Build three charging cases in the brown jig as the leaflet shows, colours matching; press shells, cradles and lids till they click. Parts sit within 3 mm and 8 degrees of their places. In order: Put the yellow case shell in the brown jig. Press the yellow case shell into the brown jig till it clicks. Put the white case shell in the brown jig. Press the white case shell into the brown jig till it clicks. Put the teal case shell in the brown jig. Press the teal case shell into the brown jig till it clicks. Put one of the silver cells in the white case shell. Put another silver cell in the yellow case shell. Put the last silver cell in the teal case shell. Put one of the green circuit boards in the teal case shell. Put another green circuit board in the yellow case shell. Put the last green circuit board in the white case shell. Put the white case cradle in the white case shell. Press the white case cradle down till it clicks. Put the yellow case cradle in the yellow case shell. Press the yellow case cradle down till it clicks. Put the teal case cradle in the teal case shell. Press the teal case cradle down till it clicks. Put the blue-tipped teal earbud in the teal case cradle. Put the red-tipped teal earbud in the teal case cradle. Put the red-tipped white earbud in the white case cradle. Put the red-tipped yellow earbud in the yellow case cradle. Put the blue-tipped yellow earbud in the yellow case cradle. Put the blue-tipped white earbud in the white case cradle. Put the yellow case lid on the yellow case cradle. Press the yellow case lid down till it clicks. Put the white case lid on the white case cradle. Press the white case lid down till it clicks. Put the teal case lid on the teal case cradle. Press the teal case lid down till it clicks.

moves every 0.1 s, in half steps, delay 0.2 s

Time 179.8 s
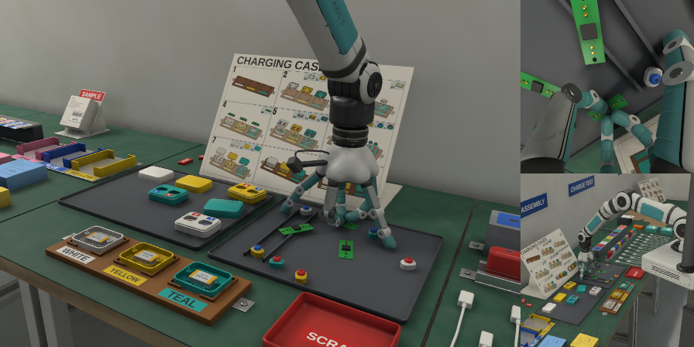C520 R540590433500600500562500579011t500487633i603467636m508511633r492511633l397466637e486460378

R489456488502498501500
R477464478
R456474459500498500500
R438480443500496500500
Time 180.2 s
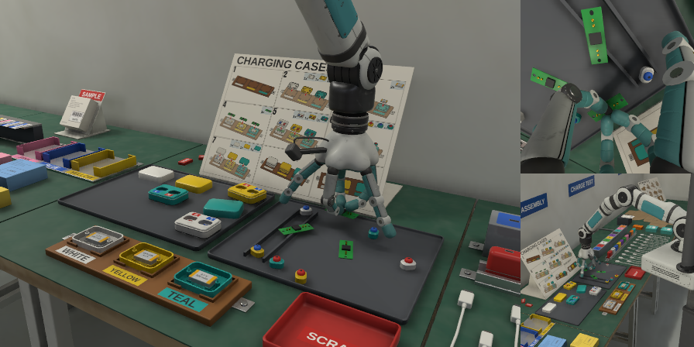C520 R538582431500600500561500579011t500487633i602467637m508511633r492511633l397467638e485452376

R426486430500494500500
R418492424499494502500
R415496424499494502500
R415498424
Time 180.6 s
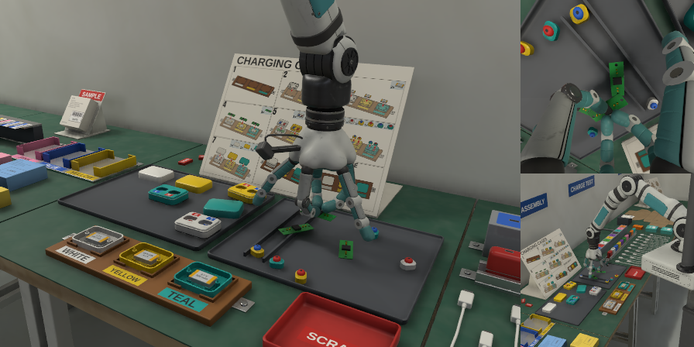C520 R522580417500600500558500581011t500487633i602467637m508511633r492511633l397467638e479436372

R417498422500496500500
R417498422500494500500
R417500422499494502500
R418500424499494502500
